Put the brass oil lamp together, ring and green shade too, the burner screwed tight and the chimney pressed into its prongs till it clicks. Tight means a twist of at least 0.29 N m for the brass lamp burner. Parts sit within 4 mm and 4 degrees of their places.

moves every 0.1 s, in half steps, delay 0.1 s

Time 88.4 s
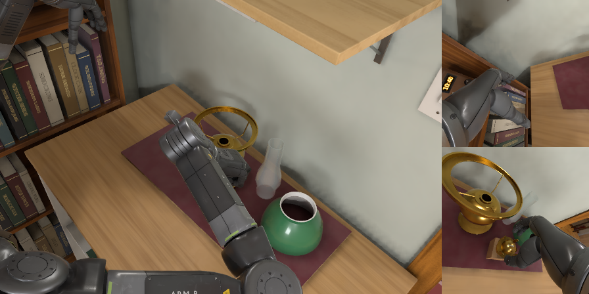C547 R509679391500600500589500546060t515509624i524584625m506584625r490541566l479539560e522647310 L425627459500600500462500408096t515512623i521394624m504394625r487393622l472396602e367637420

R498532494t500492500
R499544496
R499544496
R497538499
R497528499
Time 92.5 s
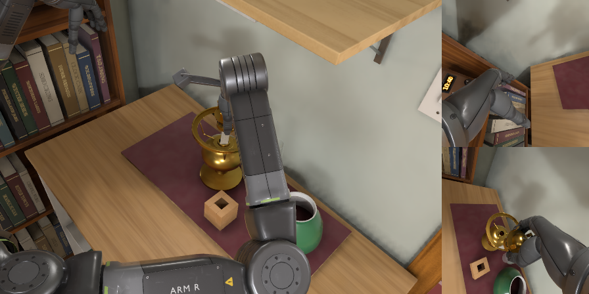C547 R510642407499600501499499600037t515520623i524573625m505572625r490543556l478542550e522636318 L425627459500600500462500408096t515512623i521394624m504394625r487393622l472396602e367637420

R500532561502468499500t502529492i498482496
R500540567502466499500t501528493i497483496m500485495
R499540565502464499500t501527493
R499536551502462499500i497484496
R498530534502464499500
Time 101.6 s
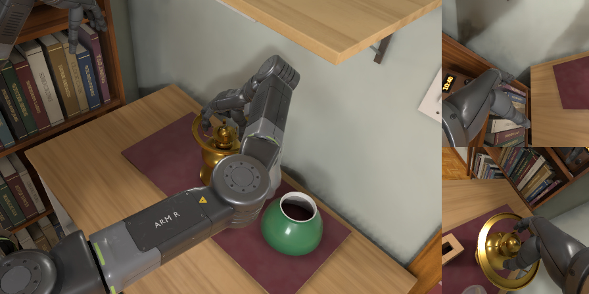C547 R510670426499600500407499538080t515500624i524595626m506595625r490540566l479540559e510627347 L425627460500600500462500408096t515512623i521394624m504394625r487393622l472396602e366637420

hold
hold
R497498499499502498500t500506500i500495500m500495500
R497498499499504498500t500511500i500490500m500489500
R499496496t500512500i500489500m500488500
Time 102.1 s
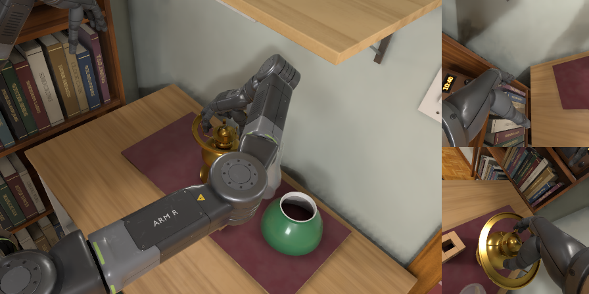C547 R510669426500600500408500539069t515505624i524590626m506589625r490540566l479540559e510627347 L425627459500600500462500408096t515512623i521394624m504394625r487393622l472396602e367637420

R499496496500508500500t500511500i500489500m500488500
R499496498500540500500t500511500i500489500m500489500
R499498498500576500500t501503500i500500499m500498499e544500419
R499498496502594499500t501513499i499498499m499495498r500500498l500500498
R499498496502596499500t502522497i499493499m499491497r500500497
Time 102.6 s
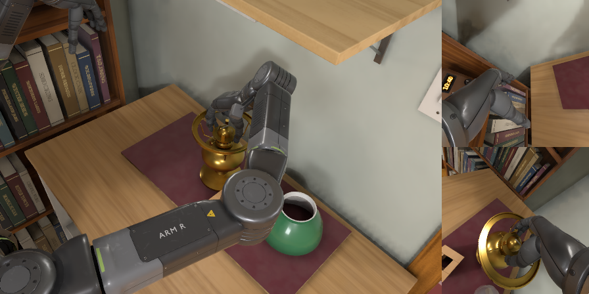C547 R510669426500600499435501576057t515512625i524583625m506583625r490540566l479540559e518627333 L425627459500600500462500408096t515512623i521394624m504394625r487393622l472396602e367637420

R497498499502592499500t502522497i499489500m499488498l500500497
R498498501502588499500t502523496i499487499m500485497r500500497e512474458
R498498501502584499500r500500497l501501498
R497498499500584500500r500500497l501501498
R497498499500586500500r500500497l500501498
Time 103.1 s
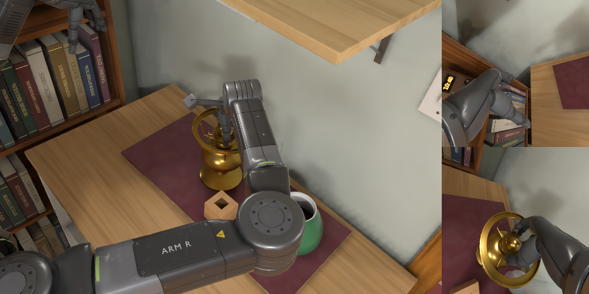C547 R510670425500600499509501600055t515513624i524582625m506582625r490540561l479540555e521621324 L425627459500600500462500408096t515512623i521394624m504394625r487393622l472396602e366637420

R497498499500588500500
R497498499500596500500r500501497l500500498
R497498499500608500500
R498498501501612497500l500501498
R498498501501614497500r499501499e455492590
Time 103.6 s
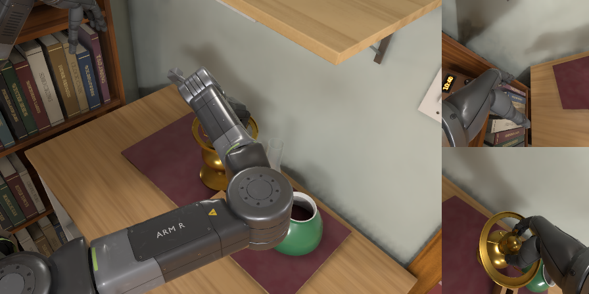C547 R510670426500600500584500555055t515512624i524581625m507582625r491541557l479541552e516618337 L425627459500600500462500408096t515512623i521394624m504394625r487393622l472396602e367637420

R499498498500614500500
R499498498500612500500
R497500499497612499500t501525496r500501499l500500499e429492589
R497500497497610499500e419472588
R499498496499606498500e415470577
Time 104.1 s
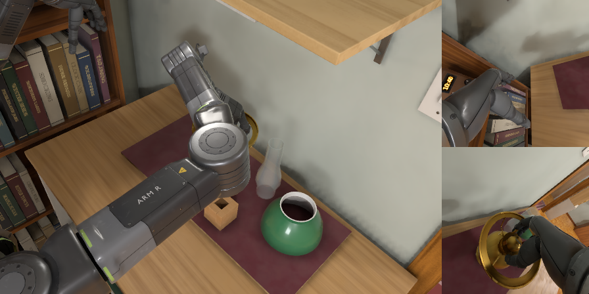C547 R510670426500600500586500449055t515512624i524581625m507581625r490542556l478542551e499615359 L425627459500600500462500408096t515512623i521394624m504394625r487393622l472396602e367637420

R499498496499598498500e415494570
R497498497500570500500
R497498497500532500500
hold
hold
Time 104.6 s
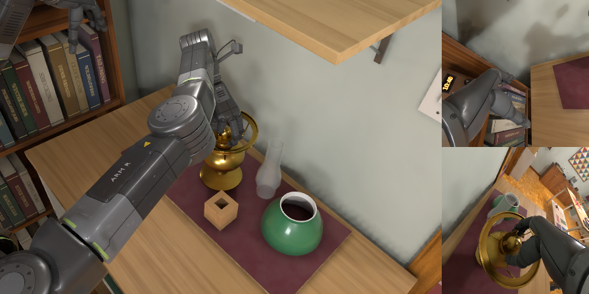C547 R510670426500600500558500418055t515512624i524581625m507581625r490542556l478542551e487616369 L425627459500600500462500408096t515512623i521394624m504394625r487393622l472396602e367637420

Rt501524496i498490499m500488498r500501500
R499496498499496498500t500511499i499495500m500494499
R499496498499494498500t500499500i501500500m499500500r500499500
R499496496500492500500i500501500m500501500r500499500
R497494499500486500500t500499500i500502500m500502500
R497492499500456500500t499499500i500502500m501502500
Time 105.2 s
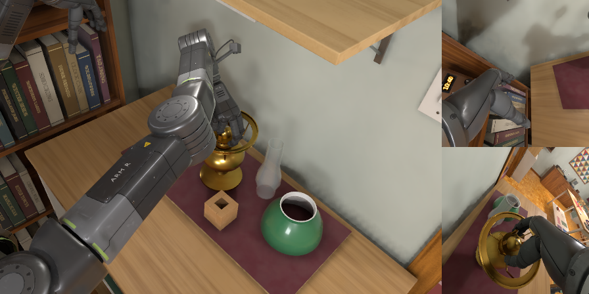C547 R510670426500600500561500421058t516509624i524582625m506583625r490542556l478542551e489615368 L425627459500600500462500408096t515512623i521394624m504394625r487393622l472396602e367637420

R499490498500422500500t499497500i500503500m500503500e550460451
R499492496500402500500t500492500i500508500m500509500r500499502l500499501e561458433
R499494496500394500500t500491500i500510500m500510500r500499506l501498505e563468426
R497498499501392502500t500493500r500499505l500499504
R497498499501390502500l500499503e557484420
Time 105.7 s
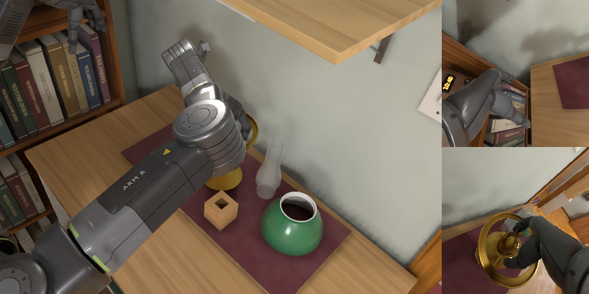C547 R510668426500600500599500487077t515501624i524593626m507593626r490541560l478540554e504606351 L425627459500600500462500408096t515512623i521394624m504394625r487393622l472396602e367637420

R497498499500390500500i499501500r500500502l501498503
R497496499500392500500r500500502
R497498499501392502500r500500502l501499502
R499498498501394502500r500500502l500500501e536524428
R499496498503402501500r500500502l500500501
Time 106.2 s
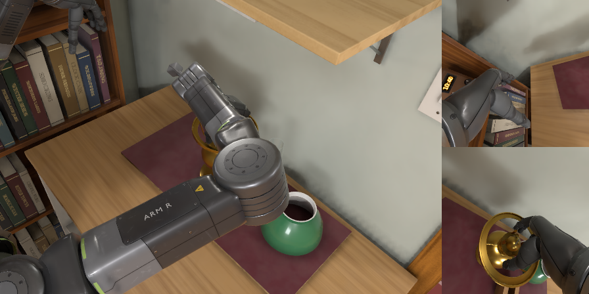C547 R510669425500600499557501582081t515499624i523595625m507594625r490541564l479538558e517608330 L425627459500600500462500408096t515512623i521394624m504394625r487393622l472396602e366637420

R500496500503412501500r500500502l500501501
R500496500501420502500
R498498501501422502500l500501501
R498498501501422502500
R500498500500420500500e500552519
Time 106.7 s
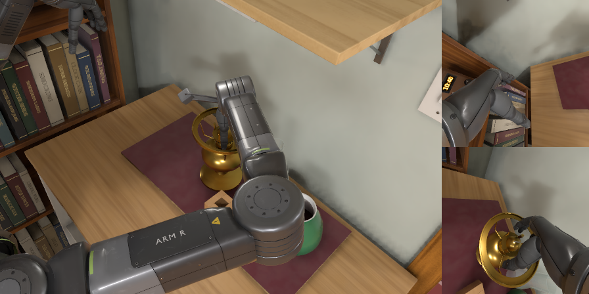C547 R510669426500600499484501599081t515499624i523595625m507594625r490541566l479539559e520616325 L425627459500600500462500408096t515512623i521394624m504394625r487393622l472396602e366637420

R498496501500414500500e492566540
R497498499500406500500e480566563
R497502499500402500500
R497506499500402500500
R496504499500420500500
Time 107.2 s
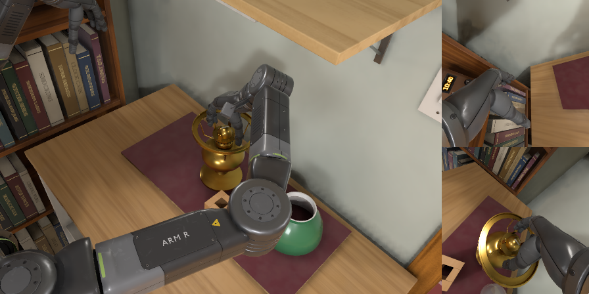C547 R510669426500600500421500562081t515499624i523595625m507595625r490541566l479539559e514628342 L425627459500600500462500408096t515512623i521394624m504394625r487393622l472396602e366637420

R495500497500458500500
hold
hold
hold
hold
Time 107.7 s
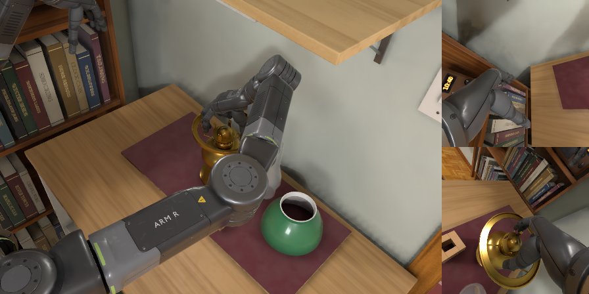C547 R510669425500600500408500538081t515499624i523595625m507595625r490541566l479539559e510628347 L425627459500600500462500408096t515512623i521394624m504394625r487393622l472396602e367637420

hold
R496498501
hold
hold
hold
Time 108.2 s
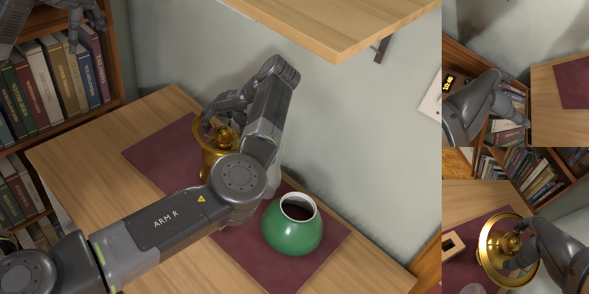C547 R510670426500600500408500538081t515499624i523595625m507595625r490541566l479539559e510628348 L425627459500600500462500408096t515512623i521394624m504394625r487393622l472396602e366637420

R497496497500502500500t500505500i500495500m500495500
R497496497500504500500t500510500i500490500m500490500
R497498497t500512500i500489500m500488500
R497498497500508500500t500511500i500489500m500488500
R497498499499542498500t500511500i500488500m500488500
R499498498499578498500t501502500i500499500m500498500e545500415
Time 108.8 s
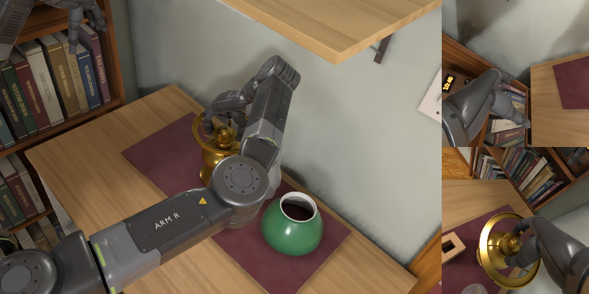C547 R510670426500600499411500545057t514510625i524582626m507582626r490541566l479539559e513629343 L425627459500600500462500408096t515512623i521394624m504394625r487393622l472396602e366637420

R499498496502596499500t501512499i499497499m499496498r500500498l500500498
R499498496502596499500t502522497i499493499m499492497r500500497
R497498499502594499500t502523497i499489499m499489497l501500497
R497498499502590499500t502523496i499486498m500485497r500500497
R497498499502588499500r500500497l501501498
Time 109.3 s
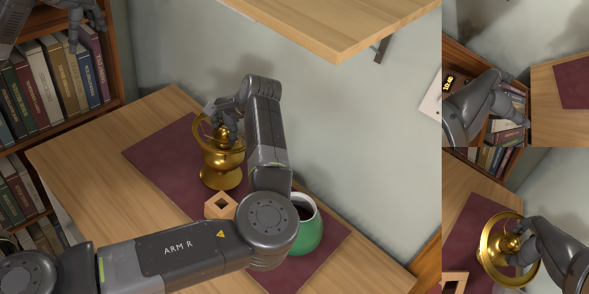C547 R510670425501600499480501598055t515513624i524582625m506582625r490540562l479539556e521626325 L425627459500600500462500408096t515512623i521394624m504394625r487393622l472396602e367637420

R497498499500588500500i499486499l500500498
R497498499500590500500r500500497l500500498
R497498499500594500500
R497498499500602500500r499501497l500501498
R497498499500610500500e473486567
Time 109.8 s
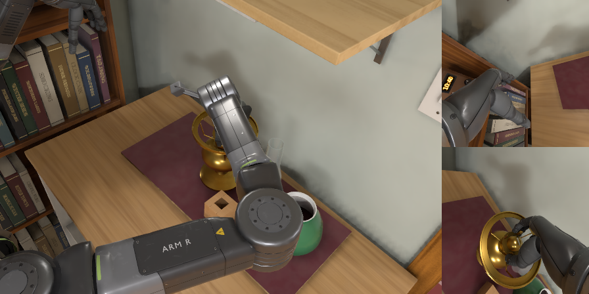C547 R510670426500600500552501585055t515512624i524582625m507582625r491540559l479540554e519622330 L425627459500600500462500408096t515512623i521394624m504394625r487393622l472396602e367637420

R497498499499612498500
R497498499499614498500t502524496r500501499l500501498
R497498499499614498500e444496591
R497498497497612499500e436490591
R497500497497612499500i498488499m499488498r500501499e427474588
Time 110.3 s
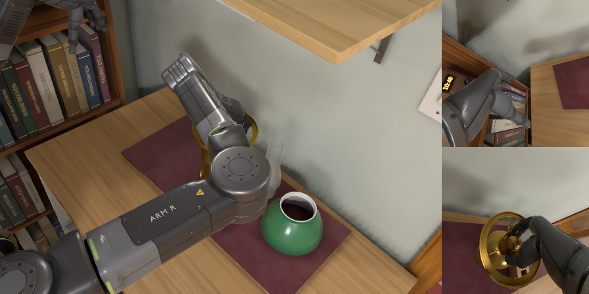C547 R510670426500600500600500500055t515511624i524581625m507581625r490542557l478541551e506620352 L425627459500600500462500408096t515512623i521394624m504394625r487393622l472396602e367637420

R497500497499608498500e421466581
R497498497499602498500e416474574
R499498496500592500500e418496567
R499498496500558500500
R497498497500524500500
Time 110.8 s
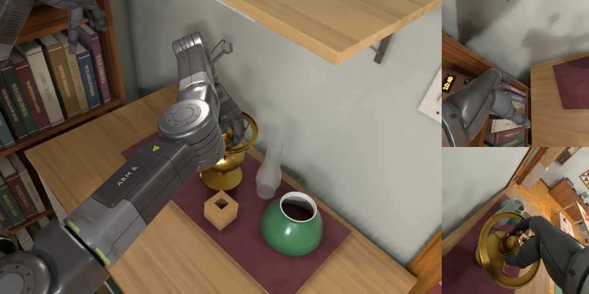C547 R510670426500600500560500420055t516512624i524581626m506581625r490543556l478541551e488615368 L425627460500600500462500408096t515512623i521394624m504394625r487393622l472396602e367637420

hold
hold
R499496496499496498500t500520498i499490499m500490498
R499496496499494498500t500507500i500496500m500496500
R499496496500492500500t500499500i500501500m500501500
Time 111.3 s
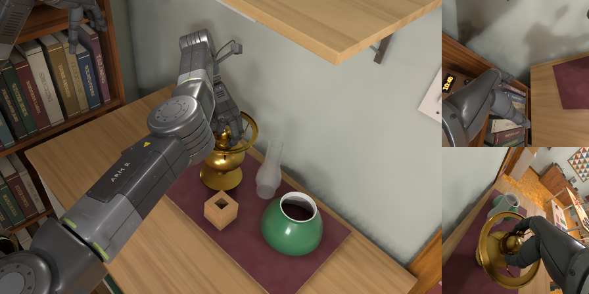C547 R510670426500600499559499419055t516511624i523581626m506581626r490543556l478541551e488616368 L425627459500600500462500408096t515512623i521394624m504394625r487393622l472396602e367637420

R497494499500484500500
R497492499500454500500t499499500i500502500m500502500
R499490498502422499500t499498500i500502500m500502500e553464450
R499492498500402500500t500495500i500505500m500505500r500500501l500500501e558458438
R499494496500394500500t499491500i500510500m500510500r500500503l500499503e561468428
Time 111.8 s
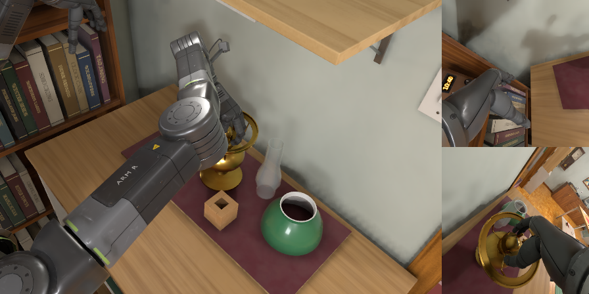C547 R510669426501600500586500450061t516508624i524584626m506584626r490543556l478541551e498609359 L425627459500600500462500408096t515512623i521394624m504394625r487393622l472396602e366637420

R499498498501392502500t499491500m500510500r500499503l501497504
R497498499501390502500t499495500r500498507l501498505e560488416 Le500502500
R497498499500388500500l500499503
R497496499500390500500r500500504l500500502e551508415
R497496499501390502500r500500502l500500502
